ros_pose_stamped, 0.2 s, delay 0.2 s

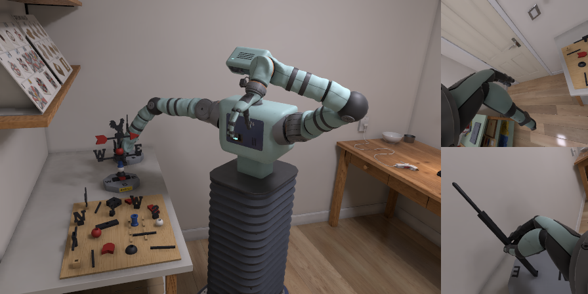R 47 -845 145, -21 -96 -16, -97 22 -7, 6, tips 14 29 105, 19 46 106, 3 48 105. L 421 199 502, 0 0 -100, -100 0 0, 81, tips 13 10 103, 18 -89 104, 3 -90 105. Base. Camera 1245 753 807, -75 -57 -34, -61 79 4
right_pose: {position: {x: 0.0472, y: -0.8451, z: 0.1453}, orientation: {x: 0.455, y: -0.611, z: 0.425, w: 0.488}}
right_gripper: {position: 0.0057}
right_thumb: {thumb_x: 0.0140, thumb_y: 0.0285, thumb_z: 0.1050}
right_index: {index_x: 0.0186, index_y: 0.0460, index_z: 0.1059}
right_middle: {middle_x: 0.0034, middle_y: 0.0476, middle_z: 0.1048}
left_pose: {position: {x: 0.4207, y: 0.1995, z: 0.5019}, orientation: {x: 0.708, y: -0.707, z: -0.001, w: 0.001}}
left_gripper: {position: 0.0806}
left_thumb: {thumb_x: 0.0127, thumb_y: 0.0103, thumb_z: 0.1033}
left_index: {index_x: 0.0178, index_y: -0.0890, index_z: 0.1043}
left_middle: {middle_x: 0.0034, middle_y: -0.0895, middle_z: 0.1052}
base: {forward: 0.0000, left: 0.0000, turn_left: 0.000}

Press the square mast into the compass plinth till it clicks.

right_pose: {position: {x: 0.0420, y: -0.8454, z: 0.1454}, orientation: {x: 0.455, y: -0.611, z: 0.425, w: 0.488}}
right_gripper: {position: 0.0000}
right_thumb: {thumb_x: 0.0168, thumb_y: 0.0415, thumb_z: 0.1009}
right_index: {index_x: 0.0173, index_y: 0.0368, index_z: 0.1022}
right_middle: {middle_x: 0.0036, middle_y: 0.0448, middle_z: 0.1036}
left_pose: {position: {x: 0.4209, y: 0.1996, z: 0.5018}, orientation: {x: 0.708, y: -0.707, z: -0.001, w: 0.001}}
